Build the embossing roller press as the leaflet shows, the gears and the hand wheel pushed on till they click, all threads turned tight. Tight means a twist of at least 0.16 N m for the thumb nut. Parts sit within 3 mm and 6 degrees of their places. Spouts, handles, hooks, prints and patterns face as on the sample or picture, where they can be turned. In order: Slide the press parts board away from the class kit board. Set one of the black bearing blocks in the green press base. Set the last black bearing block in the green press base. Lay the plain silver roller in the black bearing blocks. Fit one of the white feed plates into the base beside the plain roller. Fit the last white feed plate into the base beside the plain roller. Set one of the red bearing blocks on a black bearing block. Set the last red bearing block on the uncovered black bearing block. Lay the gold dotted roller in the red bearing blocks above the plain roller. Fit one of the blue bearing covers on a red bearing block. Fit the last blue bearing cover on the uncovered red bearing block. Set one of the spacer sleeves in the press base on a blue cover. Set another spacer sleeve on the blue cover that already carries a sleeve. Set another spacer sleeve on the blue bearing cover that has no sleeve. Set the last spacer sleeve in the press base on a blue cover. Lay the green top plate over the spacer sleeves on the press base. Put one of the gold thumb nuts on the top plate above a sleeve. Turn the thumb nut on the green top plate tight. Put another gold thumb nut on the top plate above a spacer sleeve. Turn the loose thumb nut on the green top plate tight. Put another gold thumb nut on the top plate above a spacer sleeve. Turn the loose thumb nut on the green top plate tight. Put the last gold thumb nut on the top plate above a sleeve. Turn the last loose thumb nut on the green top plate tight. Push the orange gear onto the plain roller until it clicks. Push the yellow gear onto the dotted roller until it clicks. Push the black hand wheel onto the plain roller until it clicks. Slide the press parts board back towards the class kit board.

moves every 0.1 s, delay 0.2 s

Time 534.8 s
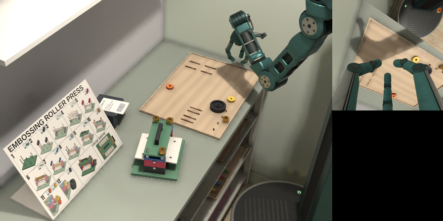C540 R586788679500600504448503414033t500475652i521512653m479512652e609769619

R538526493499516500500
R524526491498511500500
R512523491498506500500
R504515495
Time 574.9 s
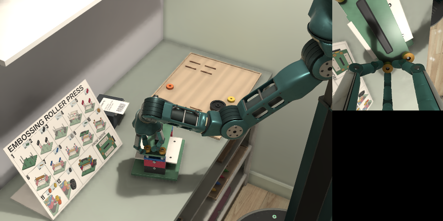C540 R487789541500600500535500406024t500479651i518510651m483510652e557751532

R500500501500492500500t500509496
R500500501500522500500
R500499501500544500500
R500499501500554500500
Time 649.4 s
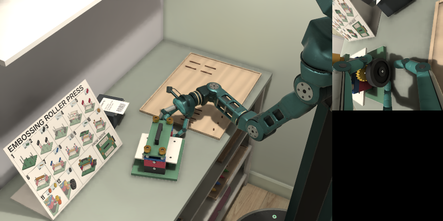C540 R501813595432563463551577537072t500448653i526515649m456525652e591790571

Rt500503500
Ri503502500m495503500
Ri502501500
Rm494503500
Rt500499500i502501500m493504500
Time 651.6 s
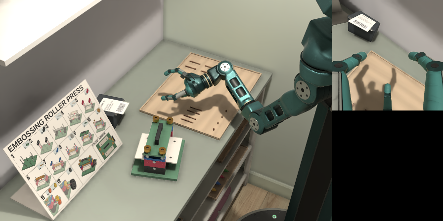C540 R507795635416542535535492593110t500437653i555531652m445532653e594787577

R508485508534492500500
R509486505533491499500
R509487503533490497500
R509489500533490496500
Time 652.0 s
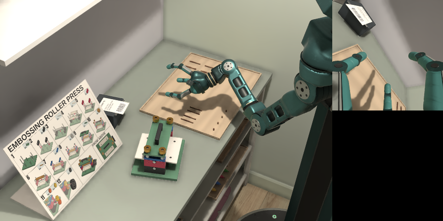C540 R510788640411521541526449582110t500437653i555531652m445532653e596788576

R509491497532489495500
R510494495532488494500
R510495495532488493500
R511499493531487492500
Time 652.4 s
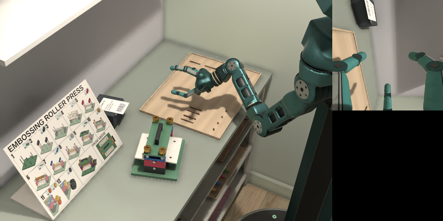C540 R514784639406508533511415552110t500437653i555531652m445532653e598790575

R512501492530486491500
R514504491529486490500
R515506491529485489500
R516508491529485487500
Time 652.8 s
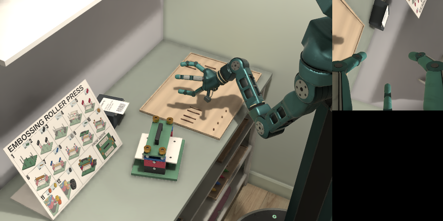C540 R518783637402506520497401515110t500437653i555531652m445532653e600791574

R518510491528484486500
R521513492526484484500
R524516493525484483500
R527517494525483482500
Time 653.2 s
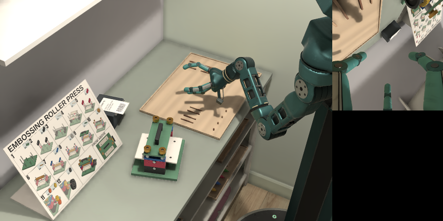C540 R527788632402521501480408466110t500437653i555531652m445532653e602792573

R529518495523483481500
R532518497522483479500
R535518497521483478500
R538518498520482477500
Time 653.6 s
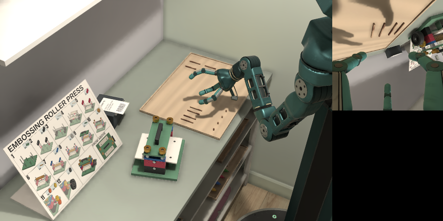C540 R539796630412547490471433432110t500437653i555531652m445532653e604792572

R541517499518482476500
R545515501517482475500
R548512501515483474500
R550509502513483473500
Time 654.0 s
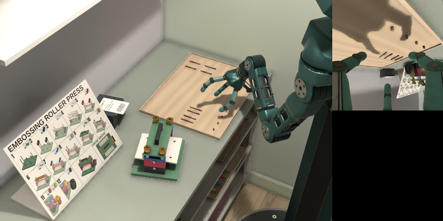C540 R556804630436576489475465410110t500437653i555531652m445532653e606793571

R552507502512483472500
R550504501509485474500
R545501500507487476500
R537499501505489480500
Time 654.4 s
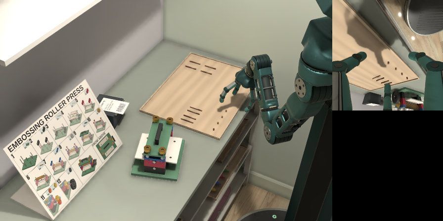C540 R578808631472596494490491401110t500437653i555531652m445532653e608794570

R529499501504491484500
R518500500502495490500
R507500500501498496500
hold
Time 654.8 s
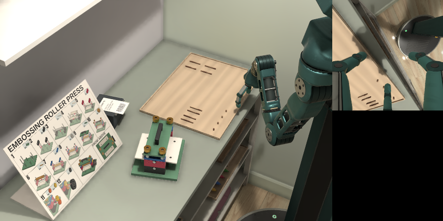C540 R593808632498600500503500400110t500437653i555531652m445532653e609795568

hold
R499512500
R499524500
R500528499
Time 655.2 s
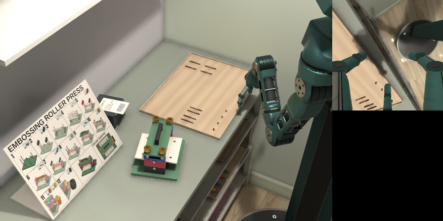C540 R594808632499600500504500400110t500437653i555531652m445532653e609795568

R500523500
R500514500
hold
hold
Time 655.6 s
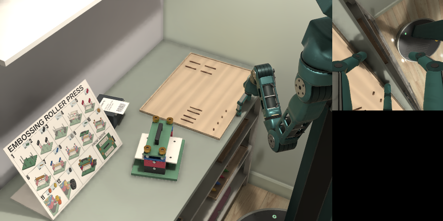C540 R594818632499600500504500400110t500437653i555531652m445532653e611797562

hold
R490499506
R481500513
R476500517
R476500517t500502500i496497500m504498500
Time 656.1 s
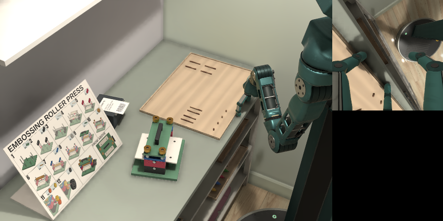C540 R593819633499600500504500400110t500437653i555531652m445532653e610797562

R476500516t500506500i490494500m510494500
R477500515t500511500i485491500m515491500
R477499514t500506500i492495500m508495500
R477499515t500492500i509505500m491505500
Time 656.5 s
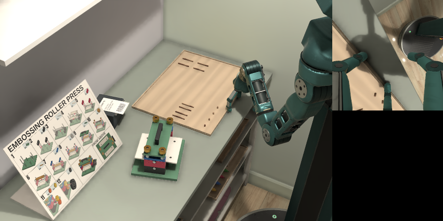C540 R583819640499600500504500400102t500440653i551529652m449530653e605794569

R477500515t500487500
R477500515t500486499
R477500515t500492499m493504499
R477500515
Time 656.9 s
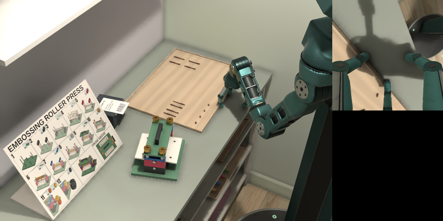C540 R573819645500600500504500400102t500439653i551529653m450529653e600790575

R478500515m496502499
R481499513t500499500
R488499508t500501500
R495500503t500502500
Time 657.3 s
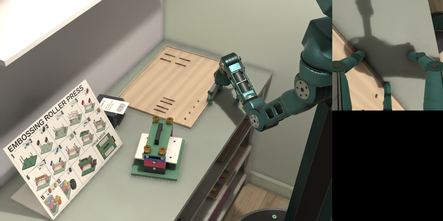C540 R564819651500600500504500400113t500432652i555531653m445532652e594786580

Rt500503500m499500500
R501500500t500504500m501500500
R502498500
R506489497
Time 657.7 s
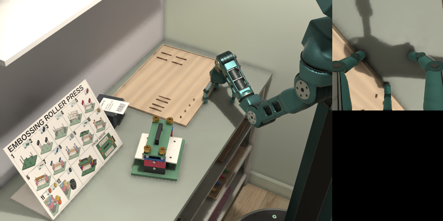C540 R561819653499600500504500400113t500434652i555532653m444533652e592784582

R510477493m501499500
R512467492
R512461492
R511460493
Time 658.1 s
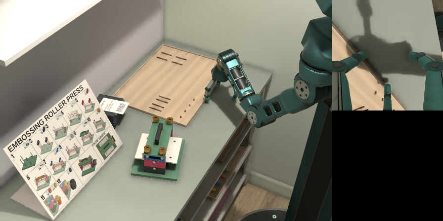C540 R563814652499600500504500400111t500437652i555532653m444532652e593784582

R510462494
R508468494
R506475495
R503487497
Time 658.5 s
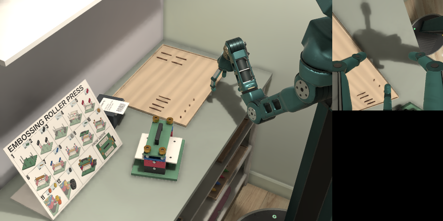C540 R567800650499600501504501400110t500437652i555532653m445532652e593782586

R501495499
hold
hold
hold
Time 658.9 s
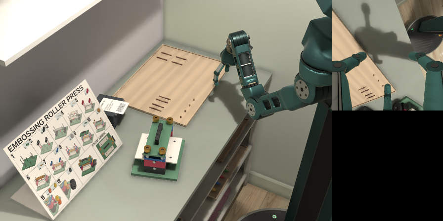C540 R569791648499600500504500400110t500437652i555532653m445532652e592779588

hold
hold
hold
hold
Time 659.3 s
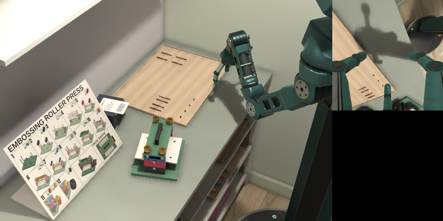C540 R569791648499600500504500400110t500437652i555532653m445532652e592779588

hold
R500500500
hold
hold
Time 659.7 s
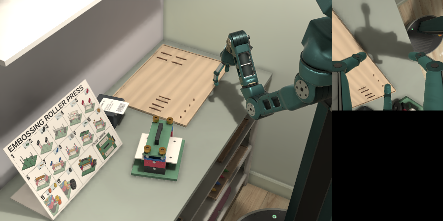C540 R569791648499600500504500400110t500437652i555532653m445532652e592779588

done
